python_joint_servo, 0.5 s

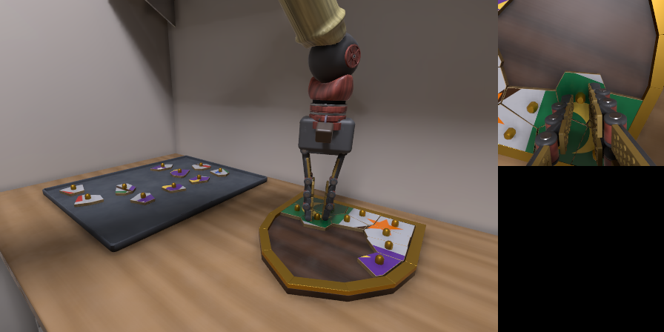R joints 35 48 28 62 0 42 -43, 608 -407 37, 0 0 -100, -13 99 0, 18. Torso joints 339. Base. Camera 127 -460 265, 88 37 -29, 39 -92 1
arm.servo_j([0.615, 0.832, 0.492, 1.078, 0.001, 0.739, -0.743])
arm.gripper.move(0.018)
torso.move(0.339)
base.move(0.000, 0.000, 0.000)

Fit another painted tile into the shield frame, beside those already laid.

arm.servo_j([0.613, 0.812, 0.492, 1.090, 0.003, 0.745, -0.743])
arm.gripper.move(0.024)
